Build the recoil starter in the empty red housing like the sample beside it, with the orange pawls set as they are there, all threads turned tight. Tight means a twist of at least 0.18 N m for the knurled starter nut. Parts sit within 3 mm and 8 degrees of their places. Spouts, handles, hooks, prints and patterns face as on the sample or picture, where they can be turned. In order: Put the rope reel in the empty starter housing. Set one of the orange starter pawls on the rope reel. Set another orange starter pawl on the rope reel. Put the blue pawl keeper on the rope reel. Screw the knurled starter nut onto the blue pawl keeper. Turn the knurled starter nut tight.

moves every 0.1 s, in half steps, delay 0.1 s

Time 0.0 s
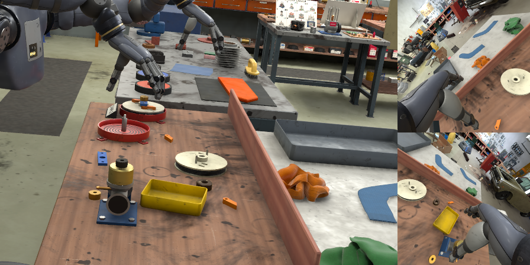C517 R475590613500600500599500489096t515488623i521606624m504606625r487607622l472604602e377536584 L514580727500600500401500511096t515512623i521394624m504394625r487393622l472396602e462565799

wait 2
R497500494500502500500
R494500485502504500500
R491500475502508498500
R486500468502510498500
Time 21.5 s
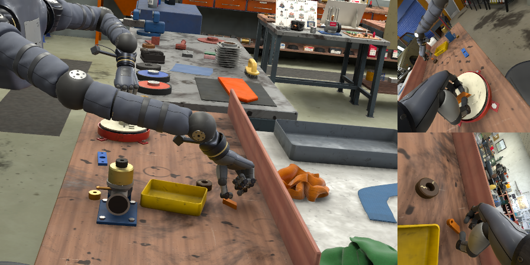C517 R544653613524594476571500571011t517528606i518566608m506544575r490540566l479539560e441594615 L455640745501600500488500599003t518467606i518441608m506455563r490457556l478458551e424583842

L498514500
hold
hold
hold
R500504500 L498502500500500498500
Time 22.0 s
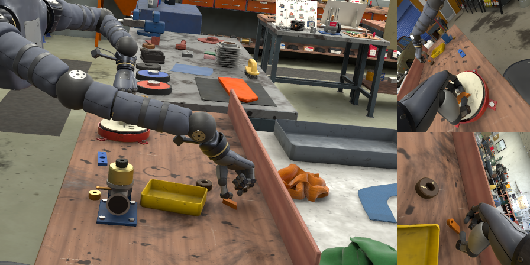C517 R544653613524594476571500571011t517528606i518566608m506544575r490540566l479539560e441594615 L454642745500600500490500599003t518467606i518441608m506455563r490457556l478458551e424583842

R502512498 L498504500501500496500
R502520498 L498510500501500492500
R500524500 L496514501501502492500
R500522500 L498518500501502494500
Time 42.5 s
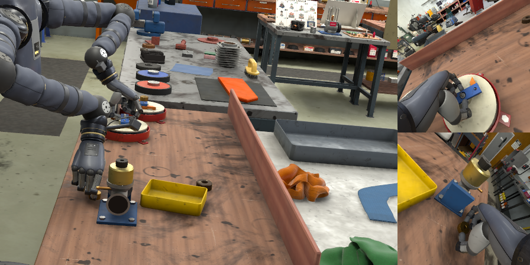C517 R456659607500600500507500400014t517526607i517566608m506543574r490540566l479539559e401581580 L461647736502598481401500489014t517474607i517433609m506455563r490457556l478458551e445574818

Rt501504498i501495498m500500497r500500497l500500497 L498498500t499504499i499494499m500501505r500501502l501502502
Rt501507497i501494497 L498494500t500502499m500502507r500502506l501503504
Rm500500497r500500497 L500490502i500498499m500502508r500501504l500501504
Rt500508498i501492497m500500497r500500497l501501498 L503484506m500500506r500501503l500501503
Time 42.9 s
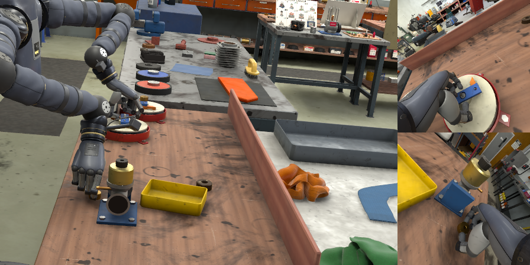C517 R456659607500600500507500400013t517526606i518565607m506543571r490540563l479539557e401581580 L461646736502598481401500489021t516478606i517428608m506457568r490459560l479460554e445574819

Rm500500497l501501498e500502500 L505476509m500499504r500500502e493474511
R498490500m500500497r500500497l501501498 L510470519l500500502
R498478500m500500497r500500497l500500498 L514470530502500502500r500500502l500500502
R500456502 L519468542504500501500m500500501r500500502
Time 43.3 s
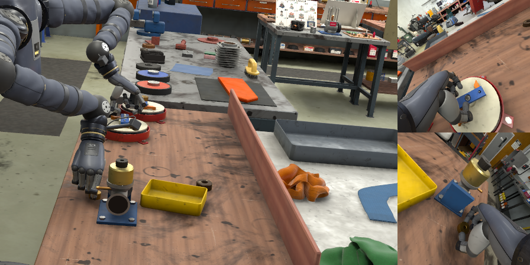C517 R456657607500600500507500400013t517527607i517565608m506543567r491540560l479540554e401580580 L463641739502598481401500489021t517478606i517428608m506456573r490459562l478461556e441568823

R500432502m500500497r500501497l500500498 L527466551504500499500r500500502l501500502
R500408500 L530466559504500499500r500500502
R503394506500494500500 L532468564506502501500e446470549
R518400532500474500500m500501499r499501499l500501499 L533468566506502501500r500501501l500500501e445472543
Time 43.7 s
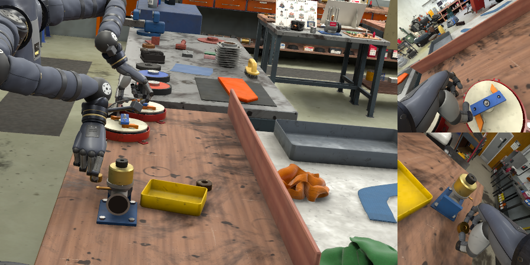C517 R456641607500600500507500400013t517527607i517565608m506543564r491541557l479540552e396576579 L469633751502599485401500489021t517478606i517428608m506456574r490459565l479461559e431562834

R538416558500450500500 L531468567506500499500r500501501e445478541
R552446580500432502500 L523468570506500499500
R560476591500422500500m500501499r500502499l500501499 L511464571506500501500
R561496597500418500500 L499462571506500501500
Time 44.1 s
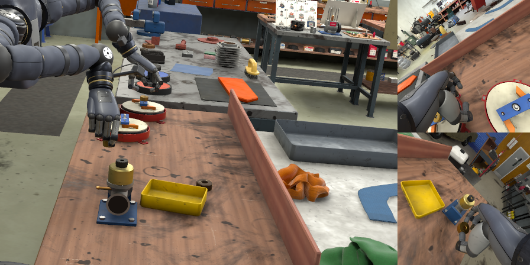C517 R465626621500600500546500411013t517527607i517565608m506544563r490542556l478541551e404577581 L474626766501599489401500490021t517478606i517428608m506456574r490460566l478461559e417559843

R561506597500416500500 L488460568508500501500
R557510598500416498500e542506513 L480462565508500501500
R552510596502418498500 L476462564506500501500
R545508599502418500500 L471464560506500501500
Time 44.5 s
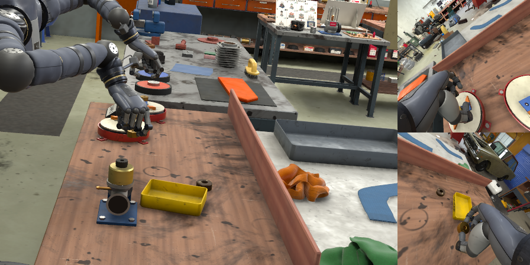C517 R477627642500600499589500455013t517527607i517565608m506545563r490543556l478542551e414579584 L471618781501600494401500490021t517478606i517428608m506456574r490460566l478461559e401560851

R535508602502416500500 L471468554506500501500
R523510604502416498500 L474472546506500499500
R513510603502418498500 L476476537504500499500
R503510606502418500500 L482482531504500501500
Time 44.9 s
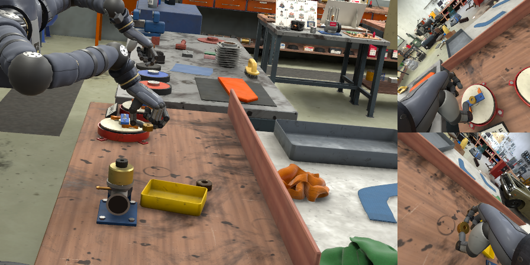C517 R484628664500600499599500516013t517527607i517565608m506545563r490543556l478542551e423582589 L465611792501600498401501490021t517478606i517428608m506456574r490460566l478461559e388565854

R494510610502416500500 L487486524
R484510611502416500500e555506539 L492490517
R474510612502418502500e560506547 L493494509502500500500
R464510613502418502500e563510554 L497498504
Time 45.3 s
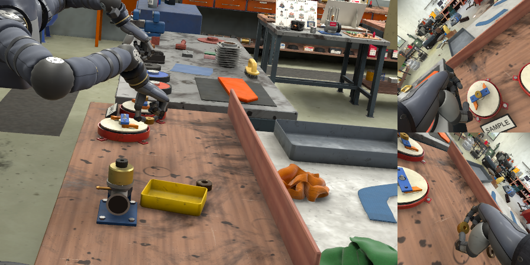C517 R482630688500600499571500571013t517527607i517565608m506545563r490543556l478542551e436584598 L462608797500600500401500490021t517478606i517428608m506456574r490460566l478461559e383567855

R456512614502418500500e567514568
R452510615500418500500e571514582
R450508615500420500500e568518592
R450510611500422500500e563518601
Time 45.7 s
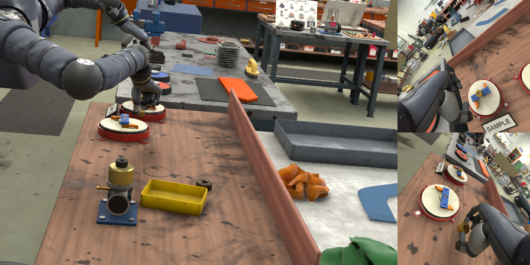C517 R472632713500600499517501599013t517527607i517565608m506545563r490543556l478542551e451587615 L462608797500600500401500490021t517478606i517428608m506456574r490460566l478461559e383567855

R453512605502426500500e553520604
R462514585502440500500e541518598
R472520562500454500500
R482522535500474500500
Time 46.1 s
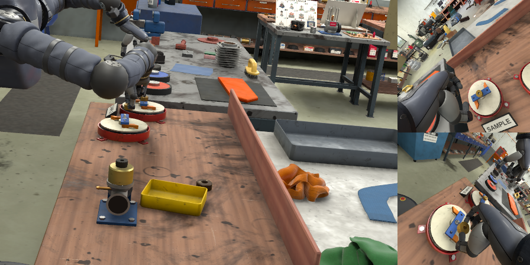C517 R463635734500600500467500594013t517527607i517565608m506545563r490543556l478542551e460591636 L462608797500600500401500490021t517478606i517428608m506456574r490460566l478461559e383567855

R493520511
R500512500502498500500
R500506498
hold
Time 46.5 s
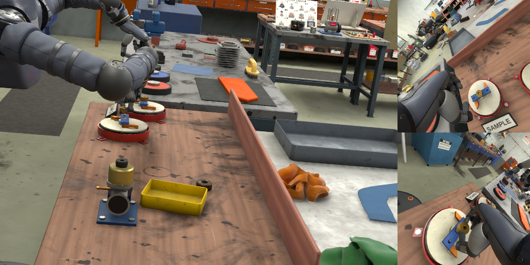C517 R461639737500600500459500591013t517527607i517565608m506545563r490543556l478542551e460593638 L462608797500600500401500490021t517478606i517428608m506456574r490460566l478461559e383567855

R500500500
hold
hold
R500502500
R500506500
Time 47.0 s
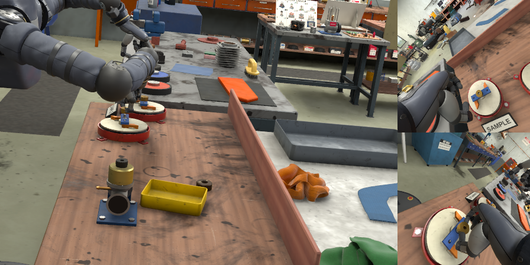C517 R461639737500600500460500591013t517527607i517565608m506545563r490543556l478542551e460593638 L462608797500600500401500490021t517478606i517428608m506456574r490460566l478461559e383567855

R500510500
R500512500498500502500
R500512498
R498508498
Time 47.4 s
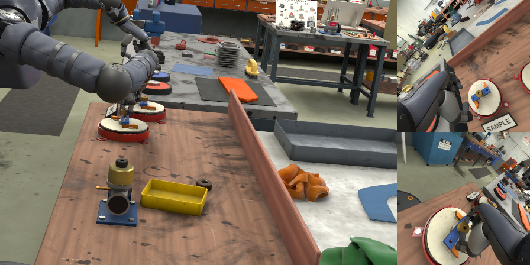C517 R461642737499600500460500591013t517527607i517565608m506545563r490543556l478542551e460594638 L462608797500600500401500490021t517478606i517428608m506456574r490460566l478461559e383567855

R500504500
hold
hold
R500498500t500505498i501493497
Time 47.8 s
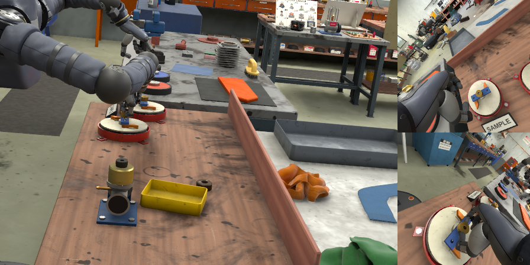C517 R461642737499600500460500591013t517527607i517566608m506545563r490543556l478542551e460595639 L462608797500600500401500490021t517478606i517428608m506456574r490460566l478461559e383567855

Rt500502499i500498499
Rt500499500i500501500
R497498494t500498500i500502500
R487500475t500496500i500503500
R481504458502500498500t499496500i499503500
R501504480i500501499
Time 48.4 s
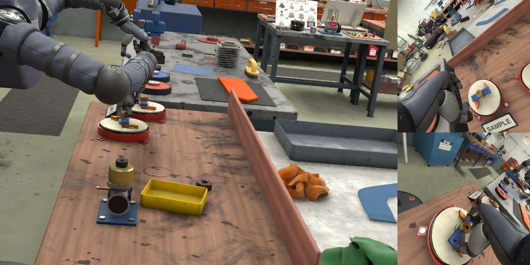C517 R459642733500600500459500591020t517523607i517572609m506545563r490543556l478542551e458595634 L462608797500600500401500490021t517478606i517428608m506456574r490460566l478461559e383567855

R532502510
R555500521
R563502520
R529502537i499493498e513492539
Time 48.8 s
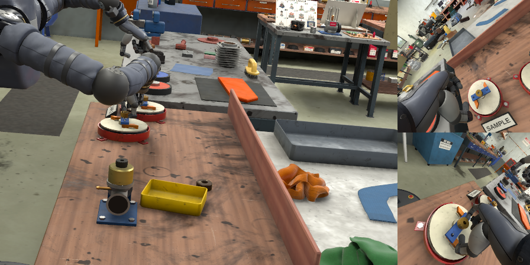C517 R467643736500600500459500591022t516522607i517573608m506545563r490543556l478542551e459595638 L462608797500600500401500490021t517478606i517428608m506456574r490460566l478461559e383567855

R484500552i500498499m500499503r500499502l500499501
R461498527m500499507r500496504l501497503
R454500490i500501500m500498507r500499505l500499504
R451500478t501501499m500499507r500499503l500499503
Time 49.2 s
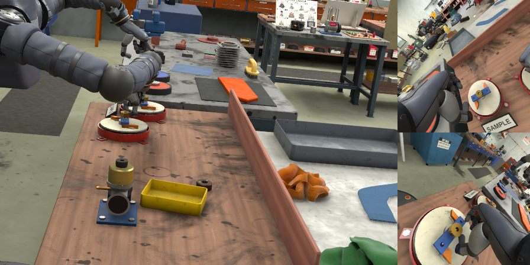C517 R463643741501600500460500592021t511522607i517571607m506544569r490541559l478540553e460595642 L462608797500600500401500490021t517478606i517428608m506456574r490460566l478461559e383567855

R443502479m500500504r500500502l500500502
R463502462t509503498r500500502l500500502
R502498451t506504498r500500502l501500502
R533500476t501501500m500500501r500500502
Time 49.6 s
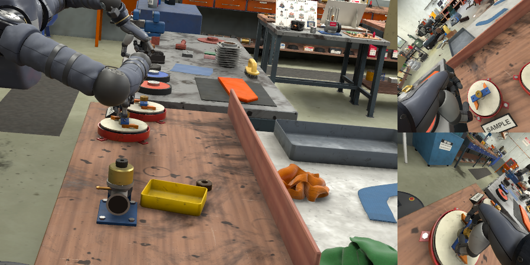C517 R457643732500600501460500591019t518523606i517571607m506543572r490541562l478540556e458595633 L462608797500600500401500490021t517478606i517428608m506456574r490460566l478461559e383567855

R546502510r500500502l500500502e508494519
R555502521t498499500m500500501r500500502l500500502e514490532
R561502517r500500502e512492529
R527502535498502500500i500494499
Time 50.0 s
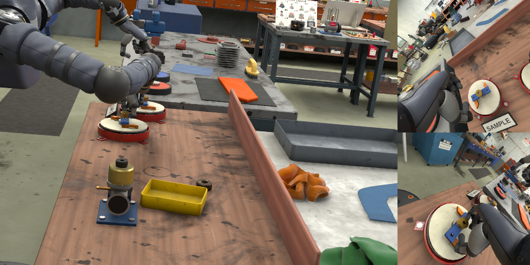C517 R467643735500600500459500591020t517523606i517573608m506543573r490541565l478540558e460594638 L462608797500600500401500490021t517478606i517428608m506456574r490460566l478461559e383567855

R485500554i500498500r500499501l501500501
R461500529m500500501
R454500490l500499501
R449500476
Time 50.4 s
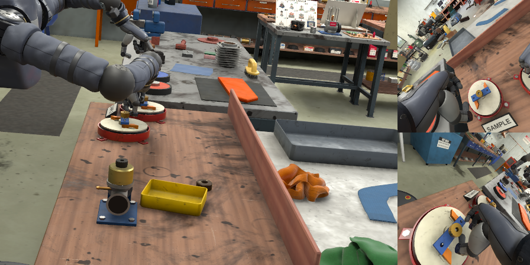C517 R463643741501600500460500592020t511522606i517571608m506543574r490540566l479539559e461594642 L462608797500600500401500490021t517478606i517428608m506456574r490460566l478461559e383567855

R443502477t506500501
R461502461t509502500
R500498452t507504499
R533500476t502501499
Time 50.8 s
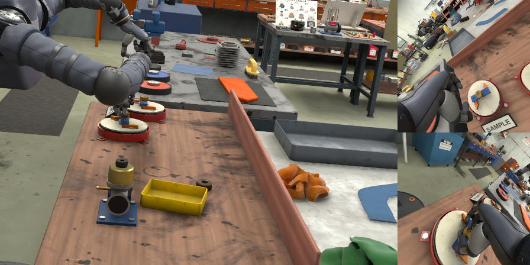C517 R457643732500600500460500592019t517523607i517571608m506543574r490540566l478539560e458595633 L462608797500600500401500490021t517478606i517428608m506456574r490460566l478461559e383567855

R548502510t499500500e508494519
R555502521e512494531
R561502517e509496527
R527504535i500495499e511500539
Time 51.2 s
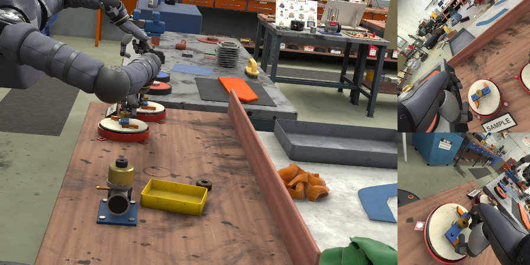C517 R467643736500600500460500591020t517523607i517572608m506543574r490540566l478539560e460594638 L462608797500600500401500490021t517478606i517428608m506456574r490460566l478461559e383567855

R487500554e512500549
R461498529e504500518
R454498490e495500478
R449500476e492500469
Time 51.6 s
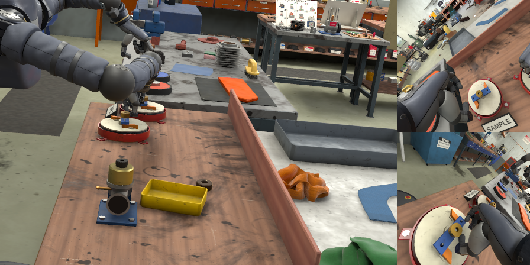C517 R462643741500600500460500592021t511521607i517571608m506543574r490540566l478539560e461594642 L462608797500600500401500490021t517478606i517428608m506456574r490460566l478461559e383567855

R443502477t506502500
R465502462t509504499
R506500451t506505498
R535500475t501501499
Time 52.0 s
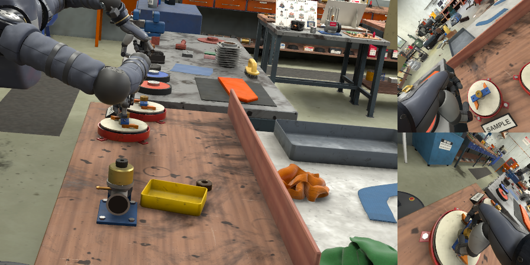C517 R457643733500600500460500592019t518523606i517571608m506543574r490540566l478539560e458594633 L462608797500600500401500490021t517478606i517428608m506456574r490460566l478461559e383567855

R546502510t499500500
R555500521
R563502516
R529502535t499500500e513494537
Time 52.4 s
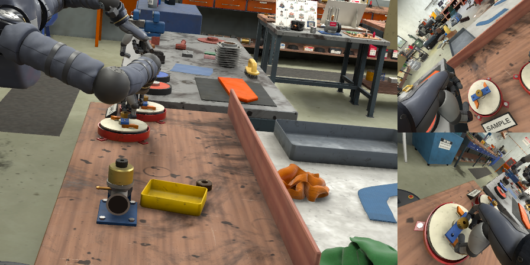C517 R467643736500600500460500591020t517523606i517572608m506543574r490540566l478539560e460595638 L462608797500600500401500490021t517478606i517428608m506456574r490460566l478461559e383567855

R485500554
R459498529
R454498490
R451500476
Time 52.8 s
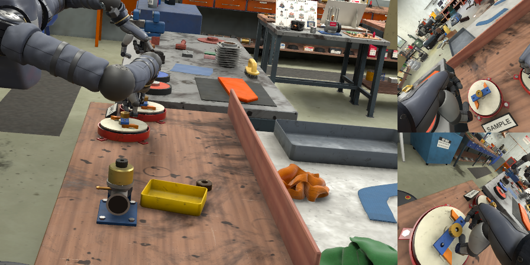C517 R463643741501600500460500592021t511521606i517571608m506543574r490540566l478539560e461594642 L462608797500600500401500490021t517478606i517428608m506456574r490460566l478461559e383567855

R443502477t507501500
R463502462t509504499
R502500451t507505499
R533500474t501501500e493494477
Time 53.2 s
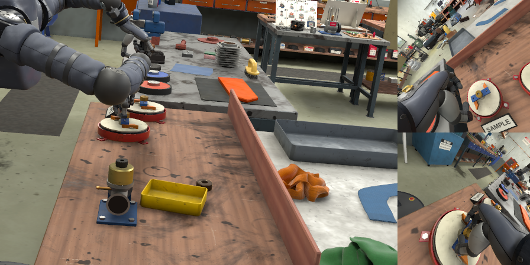C517 R457643733500600500460500592019t518523606i517571608m506543574r490540566l478539560e458595634 L462608797500600500401500490021t517478606i517428608m506456574r490460566l478461559e383567855

R545502508t499500500e508492517
R555500521
R560502515
R515502510
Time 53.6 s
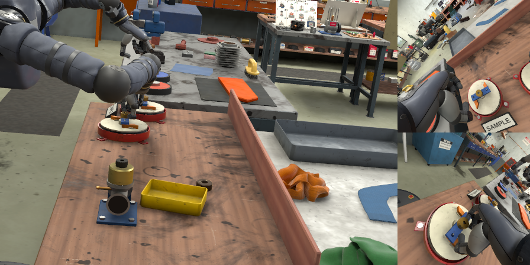C517 R467644735500600500460500591020t517523606i517572608m506543574r490540566l478539560e460594638 L462608797500600500401500490021t517478606i517428608m506456574r490460566l478461559e383567855

R465500510
R461498507
R482500502
hold
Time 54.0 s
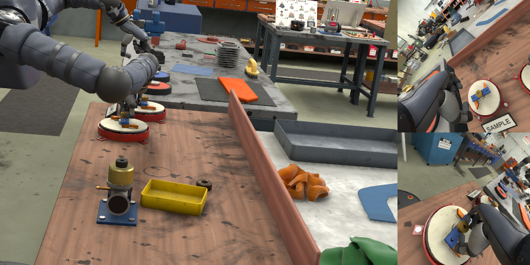C517 R462643737500600500460500592019t517523606i517571608m506543574r490540566l478539560e460594638 L462608797500600500401500490021t517478606i517428608m506456574r490460566l479461559e383567855

hold
hold
hold
R485498476
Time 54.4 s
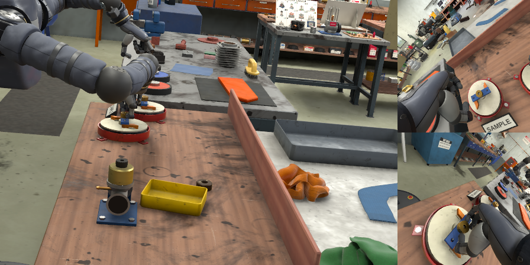C517 R462644737500600500460500592019t517523606i517571608m506543574r490540566l478539560e460594638 L462608797500600500401500490021t517478606i517428608m506456574r490460566l478461559e383567855

R476498457
R499498478
R530500510
R555500523i500498499e512494531
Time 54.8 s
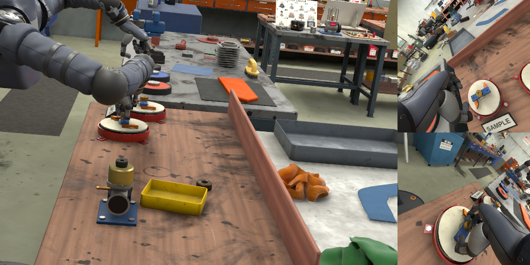C517 R460643733500600500459500591021t517523606i517575609m506543574r490540566l478539560e459595635 L461608796501600500401501490021t517478606i517428608m506456574r490460566l479461559e383567855

R565500522i499495498e512490531
R531502536i500493498
R484500552i500498499
R459498527i500501500
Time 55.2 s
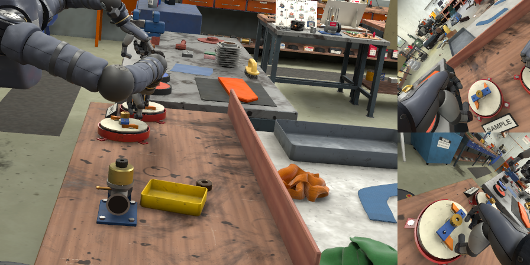C517 R466644741499600500460500592019t517523606i517570607m506543574r490540566l478539560e461594644 L463608797500600500401500490021t517478606i517428608m506456574r490460566l478461559e383567855

R455498492
R449500478i500501501
R443502477
R461502461
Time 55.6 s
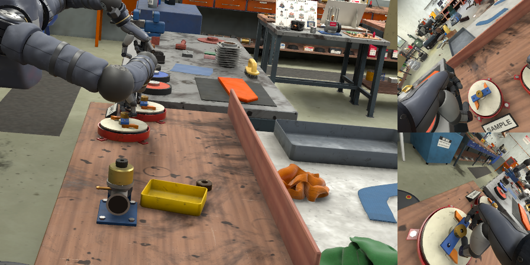C517 R458644737500600500460500592022t512520608i517571608m506543574r490540566l478539560e460594639 L463609796500600500400500490021t517478606i517428608m506456574r490460566l479461559e384567855

R498500452t508503498e486494451
R531500476t502501499
R546502510t499500500
R555502521
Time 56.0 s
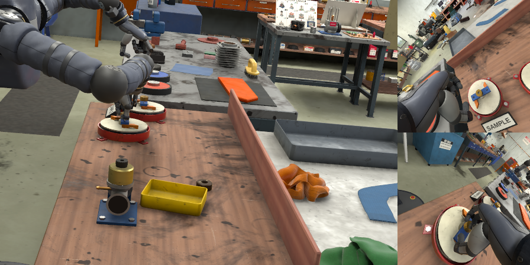C517 R460643733499600500459499591021t518523606i518574608m506543574r490540566l478539560e459594635 L461608797500600500401500490021t517478606i517428608m506456574r490460566l478461559e383567855

R561502517
R527502535i500494498
R485498554i500498499
R461498529
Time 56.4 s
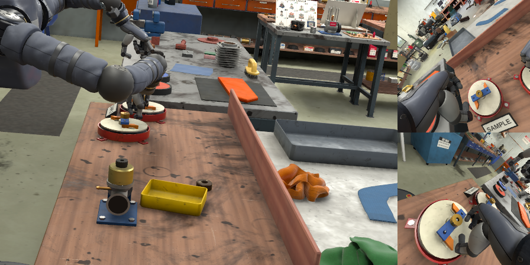C517 R466644741499600500460500592019t517523606i517570607m506543574r490540566l478539560e461594644 L462608797500600500401500490021t517478606i517428608m506456574r490460566l478461559e383567855

R454500490e495496476
R449500476e494494467
R442502475t507500500e493500473
R461504461t510502499e487504459
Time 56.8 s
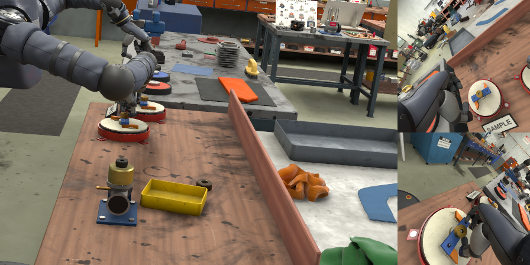C517 R458644737500600500460500592022t513520608i517570607m506543574r490540566l478539560e460593639 L463609796500600500400500490021t517478606i517428608m506456574r490460566l479461559e384567855

R500498452t507504498e484498452
R533498476t501501499e493498479
R548502510t499500500e506500515
R555502521e512498533
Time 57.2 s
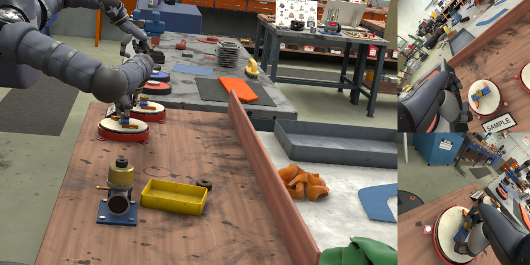C517 R460643733499600501459499591021t518523606i518574607m506543574r490540566l478539560e459593635 L461608797500600500401501490021t517478606i517428608m506456574r490460566l479461559e383567855

R563504516i499497500
R527504535i500495499
R484500552
R461498527
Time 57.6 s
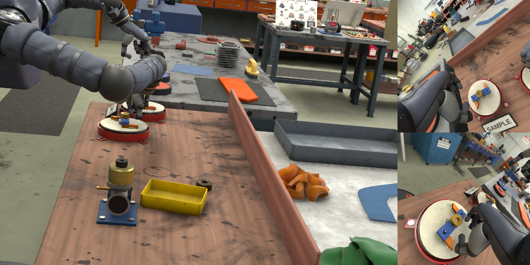C517 R466644741499600500460500592020t517522606i517571607m506543574r490540566l478539560e461594644 L462608797500600500401500490021t517478606i517428608m506456574r490460566l479461559e383567855

R454498490
R451500478
R443502479t506502500e495494474
R463502462t509504499
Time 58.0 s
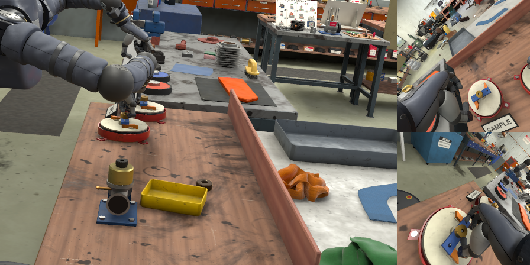C517 R458644737500600500460500592023t514519607i517571607m506543574r490540566l478539560e460593639 L463608796500600500400500490021t517478606i517428608m506456574r490460566l479461559e384567855

R504498451
R533500474t501501500
R545502508t499500500i500501500
R555500521
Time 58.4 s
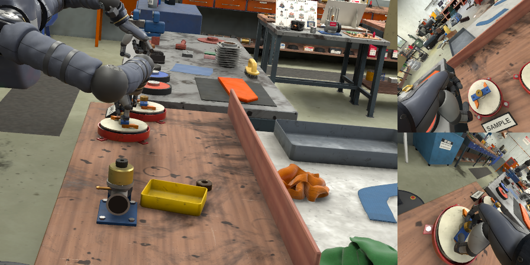C517 R460644733499600500459499591021t518523606i518574608m506543574r490540566l478539560e459593635 L461608797500600500401501490021t517478606i517428608m506456574r490460566l479461559e383567855

R563502518i499497500
R529502537t499500500i500494499
R487500554
R461498527e506492517
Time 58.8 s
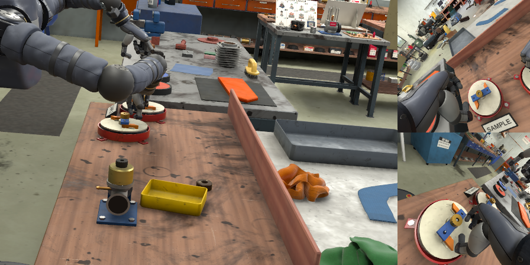C517 R466644741499600500460500592019t517523606i517571607m506543574r490540566l478539560e461594644 L462608797500600500401500490021t517478606i517428608m506456574r490460566l479461559e383567855

R454498490i500501500
R449498478i500501500
R443500479t507499500
R471502479t513499500
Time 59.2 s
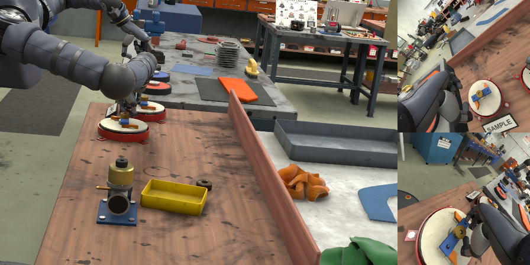C517 R460644740501600501460500592019t501523606i517571607m506543574r490540566l478539560e461592640 L463609797500600500401500490021t517478606i517428608m506456574r490460566l478461559e383567855

R501502480t519500500
R508502485t519500500
R511500495t511502498
Rt501501500
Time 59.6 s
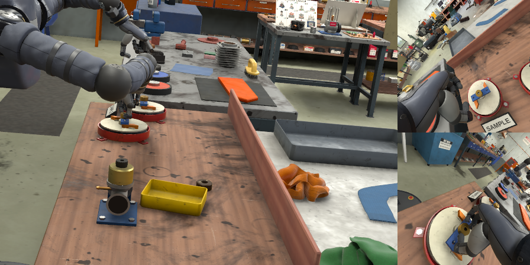C517 R461644737500600500460500591020t522523606i517571607m506543574r490540566l478539560e460593638 L461608797501600500401501490021t517478606i517428608m506456574r490460566l479461559e383567855

Rt496500500
R502498500t494500501
hold
hold
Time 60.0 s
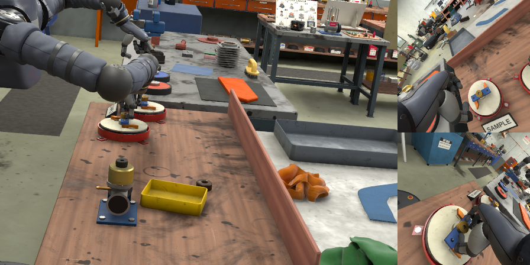C517 R462644737500600500460500592019t517523606i517571607m506543574r490540566l478539560e460593638 L462608797500600500401500490021t517478606i517428608m506456574r490460566l478461559e383567855

hold
R500502500t500505500i500495500
R500504500
hold
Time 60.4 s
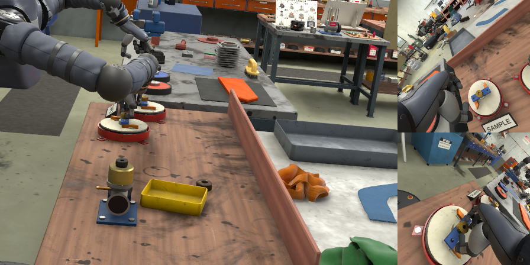C517 R462644737500600500460500592015t517526606i517568608m506543574r490540566l478539560e460593638 L462608797500600500401500490021t517478606i517428608m506456574r490460566l479461559e383567855

Rt500497500i501495500
R500498500t500502499i501496499m500500499
R500498500500502500500t501511495i502488494m500500497r500501498l501501498
R500498498500512500500t502521491i504481489r500500497
